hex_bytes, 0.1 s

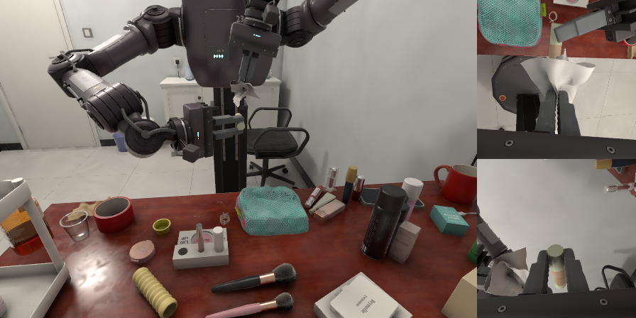R -3 178 529, 87 3 50, -3 100 0, 18. L 12 97 604, -25 97 -2, -97 -25 -9, 3. Base. Camera 428, 0 45 89, 100 1 0

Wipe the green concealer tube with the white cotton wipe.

7FF8017F7800800800FFF80180E801800800800F2E800800800
